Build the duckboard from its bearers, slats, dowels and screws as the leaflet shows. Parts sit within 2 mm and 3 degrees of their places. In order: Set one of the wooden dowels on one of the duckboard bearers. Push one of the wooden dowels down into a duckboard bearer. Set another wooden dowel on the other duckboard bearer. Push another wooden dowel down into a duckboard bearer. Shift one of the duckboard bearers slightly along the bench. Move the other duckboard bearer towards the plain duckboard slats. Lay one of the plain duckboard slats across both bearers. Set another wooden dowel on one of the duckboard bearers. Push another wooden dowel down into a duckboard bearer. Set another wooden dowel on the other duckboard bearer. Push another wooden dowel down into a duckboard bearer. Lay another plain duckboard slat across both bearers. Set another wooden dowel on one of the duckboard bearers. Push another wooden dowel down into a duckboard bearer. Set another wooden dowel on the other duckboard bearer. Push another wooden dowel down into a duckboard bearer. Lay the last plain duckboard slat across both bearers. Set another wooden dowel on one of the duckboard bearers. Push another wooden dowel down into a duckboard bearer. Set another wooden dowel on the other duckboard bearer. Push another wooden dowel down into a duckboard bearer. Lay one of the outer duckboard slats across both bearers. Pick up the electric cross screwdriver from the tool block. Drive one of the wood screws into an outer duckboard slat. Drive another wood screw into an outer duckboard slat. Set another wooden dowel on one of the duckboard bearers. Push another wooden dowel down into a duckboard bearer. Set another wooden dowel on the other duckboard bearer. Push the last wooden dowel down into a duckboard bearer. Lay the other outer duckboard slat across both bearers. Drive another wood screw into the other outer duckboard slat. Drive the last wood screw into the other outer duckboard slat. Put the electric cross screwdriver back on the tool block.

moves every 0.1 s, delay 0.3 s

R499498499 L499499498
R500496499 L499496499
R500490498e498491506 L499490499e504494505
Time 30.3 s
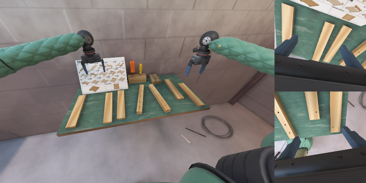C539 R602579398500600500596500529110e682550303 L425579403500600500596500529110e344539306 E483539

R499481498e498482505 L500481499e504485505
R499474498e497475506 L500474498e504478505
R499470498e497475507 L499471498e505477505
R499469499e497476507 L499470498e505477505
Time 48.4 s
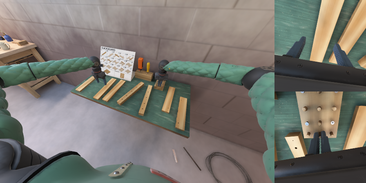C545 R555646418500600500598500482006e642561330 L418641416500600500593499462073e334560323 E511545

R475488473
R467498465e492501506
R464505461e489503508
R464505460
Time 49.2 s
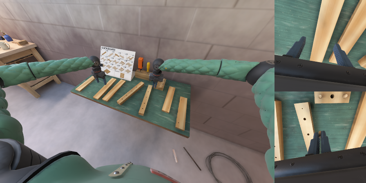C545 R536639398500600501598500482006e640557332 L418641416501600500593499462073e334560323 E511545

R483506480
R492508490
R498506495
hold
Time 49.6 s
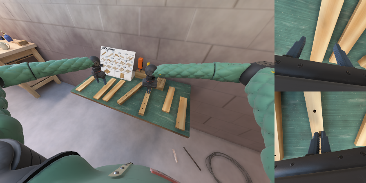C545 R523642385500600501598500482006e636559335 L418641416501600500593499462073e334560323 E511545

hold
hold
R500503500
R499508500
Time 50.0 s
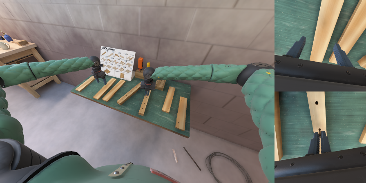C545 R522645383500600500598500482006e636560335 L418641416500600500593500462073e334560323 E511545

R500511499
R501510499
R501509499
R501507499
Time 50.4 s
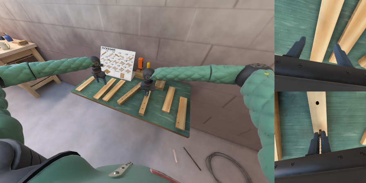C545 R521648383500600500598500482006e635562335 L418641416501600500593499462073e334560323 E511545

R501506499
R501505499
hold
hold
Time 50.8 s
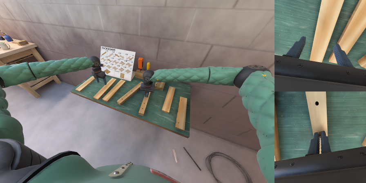C545 R521650384500600500598500482006e635564336 L418641416501600500593500462073e334560324 E511545

R501501499
R501499499500500500510
R500498499500500500509
hold
hold
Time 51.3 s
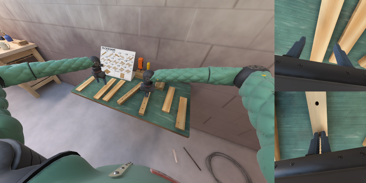C545 R522650384500600500598500482013e635564336 L418641416501600500593499462073e334560324 E511545

R501497498
R501494499
R501491499
R501489499
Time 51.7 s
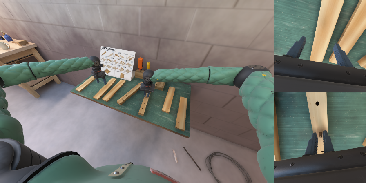C545 R521650383500600500598500482015e635564335 L418641416501600500593499462073e334560323 E511545

R501489499
R501492499
hold
hold
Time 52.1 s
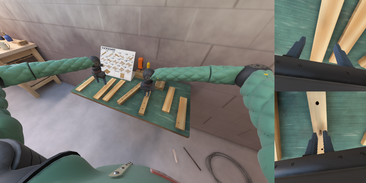C545 R521646383500600500598500482015e635562335 L418641416501600500593499462073e334560323 E511545

R500499499500500500485
hold
hold
R501498499
hold
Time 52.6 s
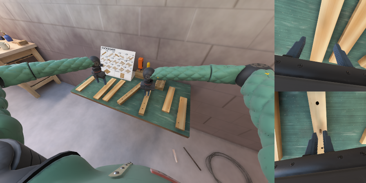C545 R521646383500600500598500482002e635561335 L418641416501600500593499462073e334560323 E511545

hold
R501502499e495501503
R501508499
R501513498
R502515497
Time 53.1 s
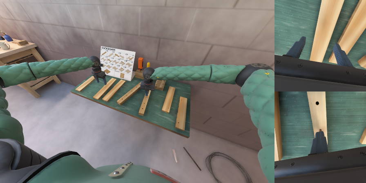C545 R521646383500600500598500482000e635561335 L418641416501600500593499462073e334560323 E511545

R502518497
R502520497
R503521497
R503521496
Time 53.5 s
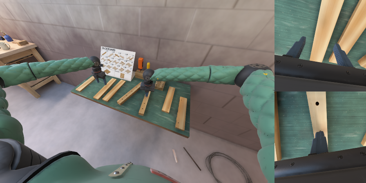C545 R522649384500600501598500482000e635563336 L418641416501600500593500462073e334560324 E511545

R503521496
hold
hold
R502508497
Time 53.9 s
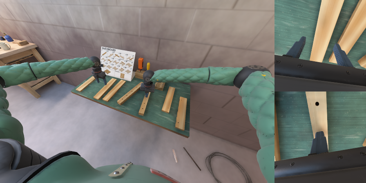C545 R522651385500600501598501482000e635564337 L418641417501600500593499462073e335561325 E511545

R501498498
R500494498
R501491499500500500519
R503483502
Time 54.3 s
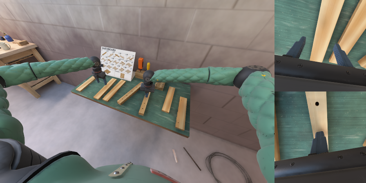C545 R522650384500600500598500482000e635564336 L418642417500600500593499462073e335561324 E511545

R508478509
R517483522
R526490535
R531495541
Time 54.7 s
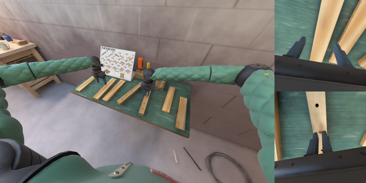C545 R523645385500600500598500482019e635561335 L418641416501600500593500462073e334560323 E511545

R531495542
R531495542e497499502
R531494542e494499504
R529494539e491501506
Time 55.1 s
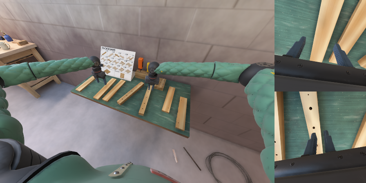C545 R534642402500600499598500482019e638559333 L418641416500600500593500462073e334560323 E511545

R524497532e492504505
R516502521
R509506510
R502504502
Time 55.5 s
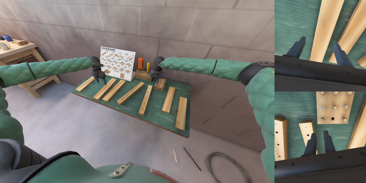C545 R547641420500600500598500482019e637558334 L418641416500600500593500462073e334560323 E511545

R501501499
hold
hold
R501506499
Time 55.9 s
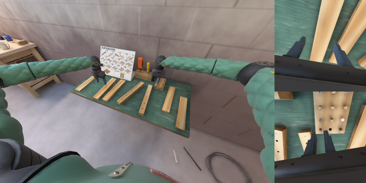C545 R548642421500600500598500482019e637559334 L418640416501600500593499462073e334560323 E511545

R501513499
R501517499
R501517499
R500511499
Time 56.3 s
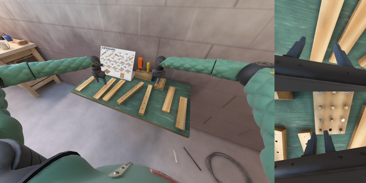C545 R548645421500600500598500482019e636560334 L418640416501600500593499462073e334560323 E511545

hold
hold
R501498498500500500481
hold
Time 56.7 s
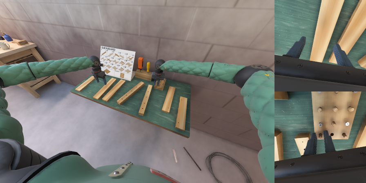C545 R548650421500600500598500482019e636563334 L418641416501600500593499462073e334560323 E511545

hold
hold
R501497499
R501492499
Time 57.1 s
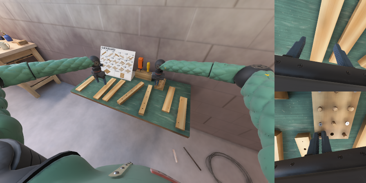C545 R548650421500600500598500482006e636563335 L418640416501600500593499462073e334560323 E511545

R501486499
R500479499
R499474498
R490474495
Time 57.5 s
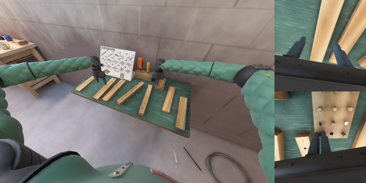C545 R548646421500600500598500482006e636561334 L418641416501600500593499462073e334560323 E511545

R479478492
R464488487
R454498484e470502518
R449503482
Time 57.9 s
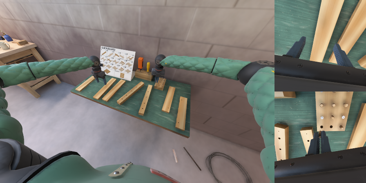C545 R542637419500600500598500482006e635557335 L417640416500600500593500462073e334560323 E511545

R447503481
R448504481
R449503482
R449503482
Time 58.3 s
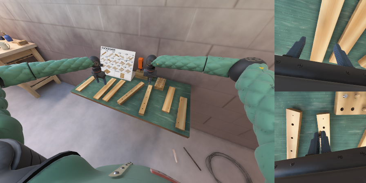C545 R523639413500600500598500482006e625557341 L418641416501600500593499462073e334560323 E511545

R449503482
R453503483
R460504485
R473506489
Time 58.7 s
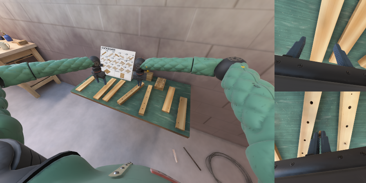C545 R501641406500600500598500482006e611560347 L418641416500600500593500462073e334560323 E511545

R488508495
R497505498
hold
R501498499
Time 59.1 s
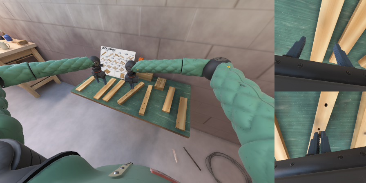C545 R489644402500600499598500482006e603562350 L418641416501600500593499462073e335560323 E511545

hold
R500499499
R500503499
R500508499
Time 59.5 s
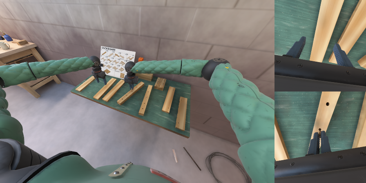C545 R489645402500600500598500482006e602563350 L418641416501600500593500462073e334560323 E511545

R501511499
R501510499
R501509498
R500508498
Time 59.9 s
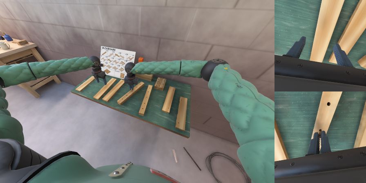C545 R489648402500600500598500482006e602564350 L418641416501600500593499462073e334560323 E511545

hold
R500505498
hold
hold
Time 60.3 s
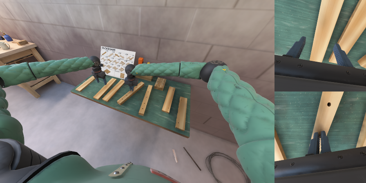C545 R489650402500600500598500482006e601566351 L418641416500600500593500462073e334560324 E511545

R501501499
R501499499500500500510
R501498499500500500509
hold
R501498498
R501497498
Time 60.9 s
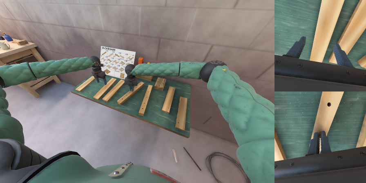C545 R489650402500600500598500482016e601566350 L418641416501600500593499462073e335560323 E511545

R501494498
R500490499
R500488499
R500489499
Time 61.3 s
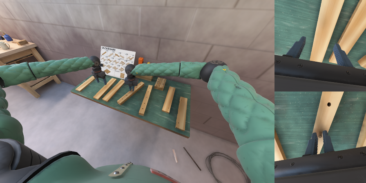C545 R489649402500600500598500482015e601565350 L418641416500600500593500462073e334560323 E511545

R501493499
R501496499
hold
R501498499501500500485
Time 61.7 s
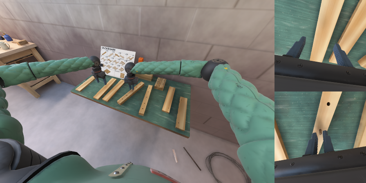C545 R489646402500600500598500482015e602563350 L418641416501600500593499462073e334560323 E511545

hold
hold
hold
R501502499
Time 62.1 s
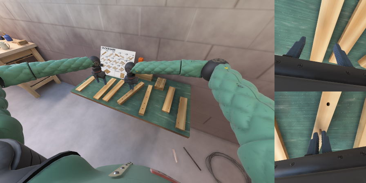C545 R489646402500600500598500482000e602563350 L418641416501600500593499462073e334560323 E511545

R501508498
R501513498
R501515498e492511501
R502520498e494513500
R502521497e494514500
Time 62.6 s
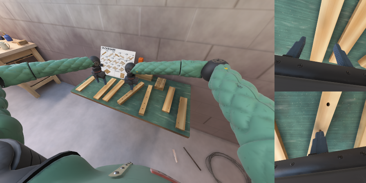C545 R489647402500600501598500482000e602564350 L418641416501600500593500462073e334560323 E511545

R503522497499500500500
R503522497
R503522497
R503521497
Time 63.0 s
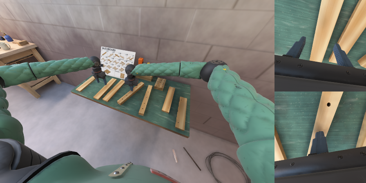C545 R489650403500600501598501482000e601566351 L418641417501600500593500462073e335561325 E511545

hold
hold
R501509498
R500498499
